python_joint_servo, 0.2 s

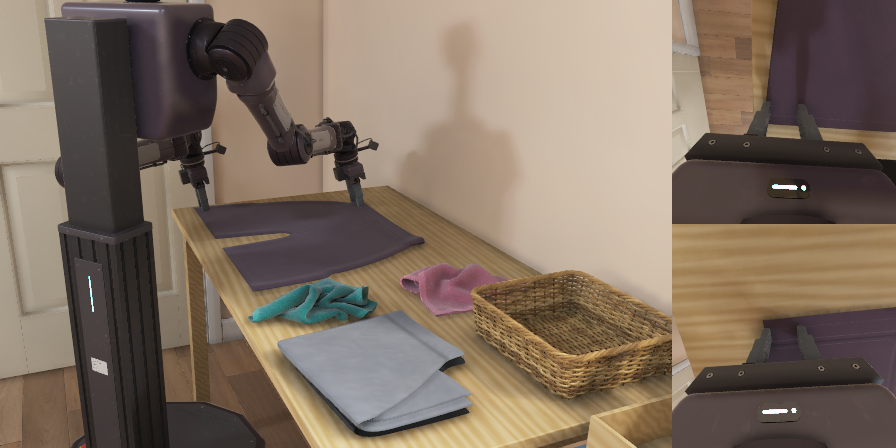R joints 36 1 -15 52 10 -77 42, 660 -211 19, 19 -17 -97, -64 -77 0, 38. L joints -14 -3 -10 111 19 -89 -51, 402 153 17, 13 -11 -98, -64 -77 0, 38. Torso joints 772. Base. Camera -1112 -1083 623, 83 44 -33, 47 -88 1
right.servo_j([0.631, 0.022, -0.256, 0.899, 0.176, -1.347, 0.733])
right.gripper.move(0.038)
left.servo_j([-0.247, -0.059, -0.172, 1.943, 0.331, -1.554, -0.884])
left.gripper.move(0.038)
torso.move(0.772)
base.move(0.000, 0.000, 0.000)

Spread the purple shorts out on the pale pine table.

right.servo_j([0.631, 0.021, -0.255, 0.892, 0.176, -1.339, 0.733])
left.servo_j([-0.248, -0.062, -0.170, 1.937, 0.330, -1.548, -0.886])
